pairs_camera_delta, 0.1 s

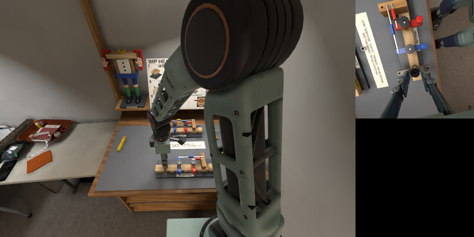R -61 199 657, 0 73 68, 9 68 -73, 32. Base. Camera 1587, 0 -73 -68

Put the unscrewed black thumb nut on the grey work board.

position x=+0 y=+4 z=+3 rotation rx=+0.0 ry=+21.6 rz=+20.1
